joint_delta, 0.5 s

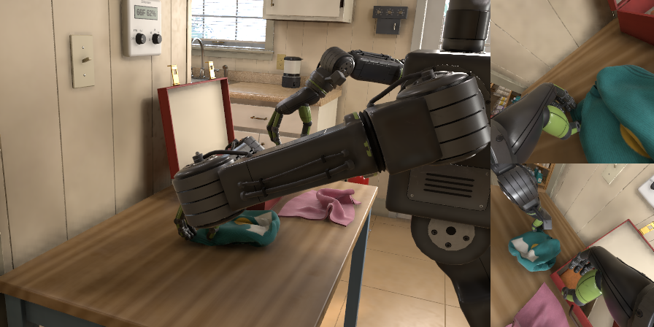R joints 74 85 -66 138 77 -64 31, 369 -261 200, 0 0 -100, 91 42 0, 40, tips 15 20 124, 21 74 125, 4 74 125, -13 75 122, -27 76 109. L joints 66 13 -90 96 28 -87 90, 491 -21 24, 2 1 -100, -100 -9 -2, 25, tips 15 -26 124, 21 -67 125, 4 -67 126, -13 -67 122, -28 -69 109. Torso joints 448. Base. Camera 56 838 461, 35 -90 -27, -93 -38 4

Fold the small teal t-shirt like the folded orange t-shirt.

R500499500499500500500500t500500500i500499500m500499500r500500500l500500500 L490498494488488512502499t500500500i500499500m500500499r500500500l500500500 B500500500
